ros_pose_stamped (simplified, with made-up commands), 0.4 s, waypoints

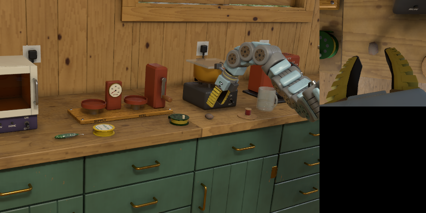R 811 -7 73, 39 13 -91, 30 -95 -1, 51. Camera -519 1060 550, 82 -49 -29, -50 -86 6
pose: {position: {x: 0.8106, y: -0.0075, z: 0.0734}, orientation: {x: -0.967, y: -0.147, z: -0.207, w: 0.034}}
gripper: {position: 0.0507}

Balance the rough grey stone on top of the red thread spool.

pose: {position: {x: 0.8351, y: 0.0002, z: 0.0158}, orientation: {x: -0.967, y: -0.148, z: -0.206, w: 0.033}}
gripper: {position: 0.0499}
